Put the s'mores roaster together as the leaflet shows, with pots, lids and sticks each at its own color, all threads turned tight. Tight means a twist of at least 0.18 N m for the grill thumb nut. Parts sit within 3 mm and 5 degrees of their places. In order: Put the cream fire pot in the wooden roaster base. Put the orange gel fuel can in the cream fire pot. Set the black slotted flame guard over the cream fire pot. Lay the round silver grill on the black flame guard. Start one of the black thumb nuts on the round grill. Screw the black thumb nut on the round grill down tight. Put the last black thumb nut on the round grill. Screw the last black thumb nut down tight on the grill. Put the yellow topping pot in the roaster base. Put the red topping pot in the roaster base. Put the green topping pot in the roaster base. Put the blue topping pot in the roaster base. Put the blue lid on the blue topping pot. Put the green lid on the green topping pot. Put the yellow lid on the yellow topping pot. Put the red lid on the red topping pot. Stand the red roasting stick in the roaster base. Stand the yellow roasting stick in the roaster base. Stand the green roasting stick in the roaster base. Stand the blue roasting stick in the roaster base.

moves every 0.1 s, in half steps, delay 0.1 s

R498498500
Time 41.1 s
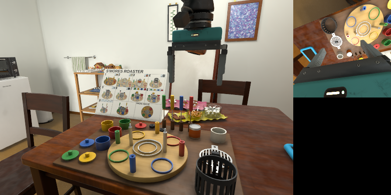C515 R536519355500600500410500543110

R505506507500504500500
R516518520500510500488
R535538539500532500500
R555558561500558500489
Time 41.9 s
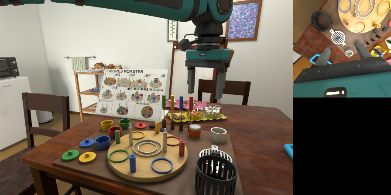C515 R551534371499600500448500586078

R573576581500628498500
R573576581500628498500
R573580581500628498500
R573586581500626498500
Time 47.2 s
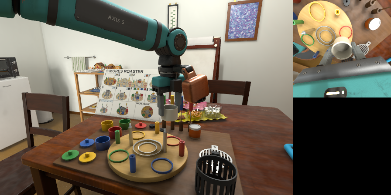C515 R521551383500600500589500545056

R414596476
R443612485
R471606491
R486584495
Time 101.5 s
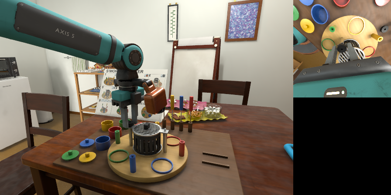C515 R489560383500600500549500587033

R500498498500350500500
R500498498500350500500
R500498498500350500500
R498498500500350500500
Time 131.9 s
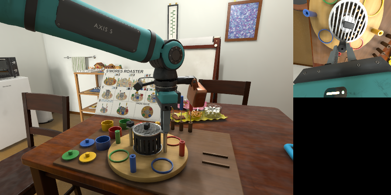C515 R519559372499600500500500600025

R502500498500648498500
R502500498500648500500
R502500498498650500500
R500500498498650500500
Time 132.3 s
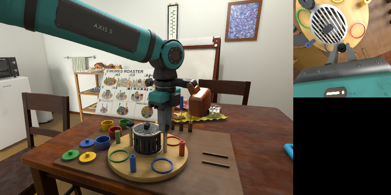C515 R519559372500600501580500560025

R500500496498648500500
R500500496498648500500
R500500496500648500500
R500500496500648500500
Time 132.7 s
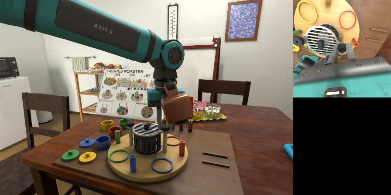C515 R519559372500600500598500482025

R498500496500620500500
R498500496500576502500
hold
hold
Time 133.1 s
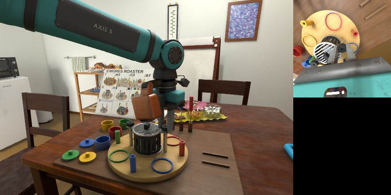C515 R520559372501600500572500430025

R498500498
hold
R498500498500500500510
R498500498500500500508
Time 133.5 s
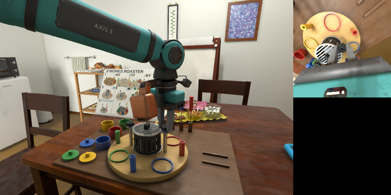C515 R520559372500600500568500427027

hold
hold
R498496500500496500500
R498496498500478500500
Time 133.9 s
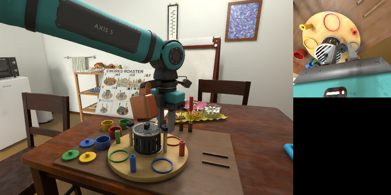C515 R520560372500600500568500427033

R498498498500454500500
R498498498500416500500
R498498500500384500500
R498498500500362498500
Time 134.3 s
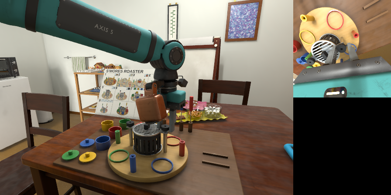C515 R520560372500600500586500449033

R498498500500354498500
R498498500500352498500
R496496500500350498500
R498496500500350500500
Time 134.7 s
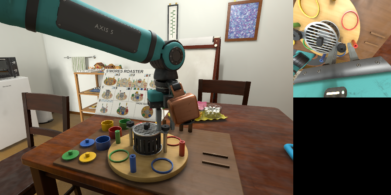C515 R520560372500600500596500527033

R496496498500350500500
R498498498500350500500
R498498498500350498500
R498498500500350498500
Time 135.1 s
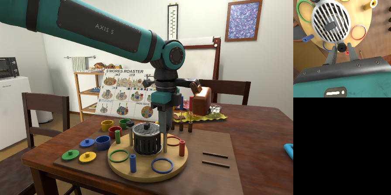C515 R520560372499600500544501590033

R498498500502352498500
R498498500500352500500
R498498498500352500500
R498496498500350500500
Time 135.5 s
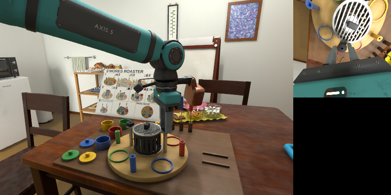C515 R520560372500600500464500593033

R496496500500350500500
R496496500502350500500
R498498500500350500500
R498498498500350500500
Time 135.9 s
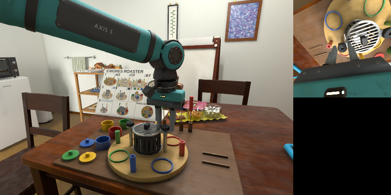C515 R520559372500600500403500526033

R498498498500350500500
R498498500500350500500
R498498500500350500500
R498498500500352500500
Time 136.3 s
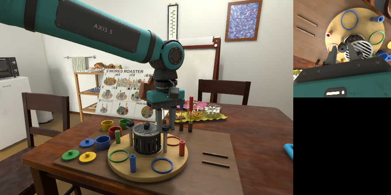C515 R520560372500600500411500455033

R498496500500352500500
R498496498500356500500
R498496498498384500500
R498498498498424500486
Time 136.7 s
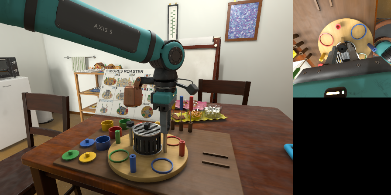C515 R520559372500600501480501402033

R498498500498460500500
R498498500500484500500
hold
R498498500500502500500
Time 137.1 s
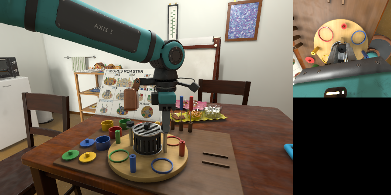C515 R520559372500600500497500400026

R498498500500518500490
R498498500500540500500
R498498500500576500500
R498498500500608500500
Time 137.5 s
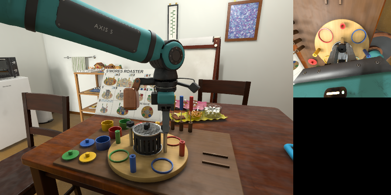C515 R520559372500600500485500401025

R498498500500630500500
R498498500500640500500
R498498500500644500500
R498498500500644500500
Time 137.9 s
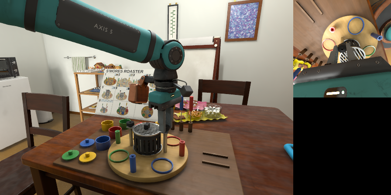C515 R520559372500600500425500434025

R498498500502646500500
R498498502502646500500
R500498502502646500500
R500498502502646500500
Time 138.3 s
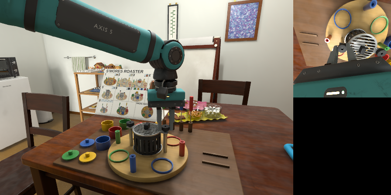C515 R519559371500600500402500519025

R500498502502646500500
R500498502502646500500
R500498500500644500500
R502498500500644498500
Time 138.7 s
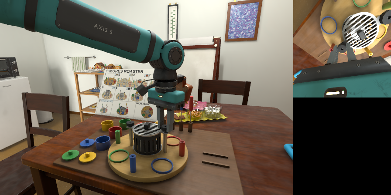C515 R519560372500600500438500578025

R502498500500646498500
R502498500500646498500
R502498500500646498500
R502498500500646498500
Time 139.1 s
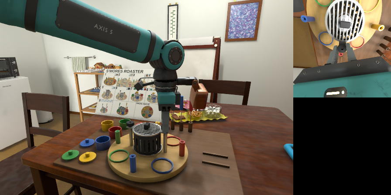C515 R519560372499600500523500597025

R502498498500646498500
R502498498500646500500
R502498498500644500500
R500498498500644500500
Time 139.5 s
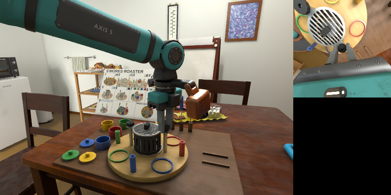C515 R519560372500600500581500559025

R500498498500646500500
R500498498500646500500
R500498496500646500500
R500498496500646500500
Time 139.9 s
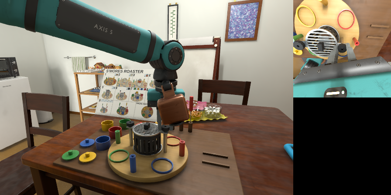C515 R520560372500600500596500473025

R498498496500622500500
R498498498500578500500
hold
R498498498
